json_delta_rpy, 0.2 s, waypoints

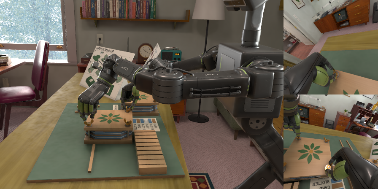R 488 -85 103, 14 31 -94, 92 -39 1, 8, tips 15 31 124, 15 63 125, 6 44 75, -10 40 66, -21 39 59. L 633 76 122, 7 -7 -100, -73 -69 0, 7, tips 15 -31 124, 15 -63 125, 7 -43 74, -9 -40 66, -21 -39 60. Base. Camera 447 991 508, -2 -95 -31, -100 1 2

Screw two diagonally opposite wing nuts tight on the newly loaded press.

{"right": {"position": {"x": 0.4, "y": 0.0, "z": -0.1}, "grip": 0.06, "thumb": {"thumb_x": 1.0, "thumb_y": 2.0, "thumb_z": 0.0}, "index": {"index_x": -0.7, "index_y": 0.1, "index_z": -0.3}, "middle": {"middle_x": -0.1, "middle_y": -0.1, "middle_z": -0.1}, "ring": {"ring_x": 0.0, "ring_y": 0.0, "ring_z": 0.5}, "little": {"little_x": 0.2, "little_y": 0.0, "little_z": 0.0}}, "left": {"position": {"x": -0.2, "y": -0.8, "z": -1.0}, "rotation": {"roll": -3.3, "pitch": -3.2, "yaw": 29.6}, "thumb": {"thumb_x": 0.2, "thumb_y": 0.1, "thumb_z": 0.0}, "index": {"index_x": -0.1, "index_y": -0.3, "index_z": 0.0}, "middle": {"middle_x": -0.1, "middle_y": 0.2, "middle_z": -0.4}, "ring": {"ring_x": -0.1, "ring_y": 0.0, "ring_z": -0.8}, "little": {"little_x": 1.0, "little_y": 0.1, "little_z": -0.4}}}
